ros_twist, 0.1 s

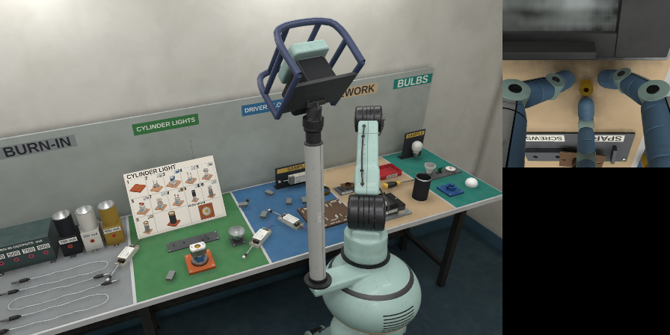R 419 -305 16, 0 0 -100, 48 88 -1, 28, tips 0 -22 146, 19 11 147, -19 11 147. Base. Camera -864 642 1082, 83 -25 -49, -31 -95 -5

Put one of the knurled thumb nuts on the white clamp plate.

twist: {linear: {x: 0.000, y: 0.000, z: 0.000}, angular: {x: 0.00, y: 0.00, z: 0.00}}
gripper: {position: 0.017}
thumb: {thumb_x: 0.000, thumb_y: 0.000, thumb_z: 0.000}
index: {index_x: 0.000, index_y: 0.000, index_z: 0.000}
middle: {middle_x: 0.000, middle_y: 0.000, middle_z: 0.000}
cmd_vel: {linear: {x: 0.000, y: 0.000}, angular: {z: 0.00}}
